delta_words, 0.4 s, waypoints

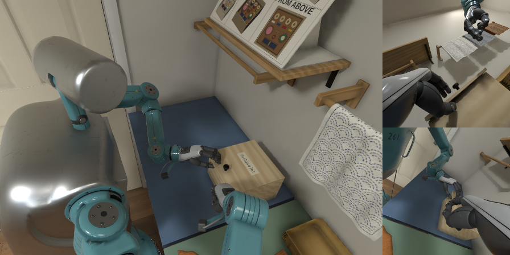R 94 613 328, 0 100 0, -5 0 100, 0, tips 33 78 94, 29 110 121, 5 40 64. L 98 671 552, 87 49 -12, -48 87 7, 23, tips 15 -28 124, 21 -66 125, 4 -66 125. Base. Camera 807, 1 67 75, 100 -2 0

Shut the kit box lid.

R right 0t500500500i500500500m500500501 L left 10 down 1 open 5t500503500i500497500m500497500 B500500500
